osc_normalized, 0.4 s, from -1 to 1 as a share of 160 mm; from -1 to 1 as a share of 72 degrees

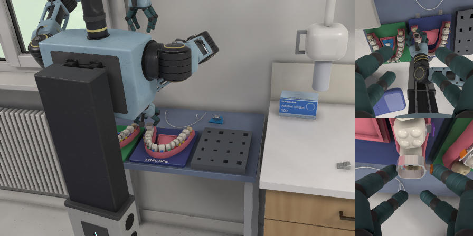R 368 54 89, 49 15 -86, -30 95 0, 38, tips 18 -26 131, 19 28 131, -19 16 128, -19 -16 129. L 432 62 480, 0 0 -100, 0 -100 0, 50, tips 19 33 131, 19 -33 131, -19 -33 131, -19 33 131. Base. Camera -851 -679 913, 78 38 -50, 40 -91 -8

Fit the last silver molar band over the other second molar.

[-0.001, -0.001, -0.122, 0.000, 0.000, 0.003, 0.59, 0.000, 0.000, 0.000, 0.000, 0.000, 0.000, 0.000, 0.000, 0.000, 0.000, 0.000, 0.000, 0.000, 0.000, 0.000, 0.000, 0.000, 0.000, 0.10, 0.000, 0.000, 0.000, 0.000, 0.000, 0.000, 0.000, 0.000, 0.000, 0.000, 0.000, 0.000, 0.000, 0.000, 0.000]
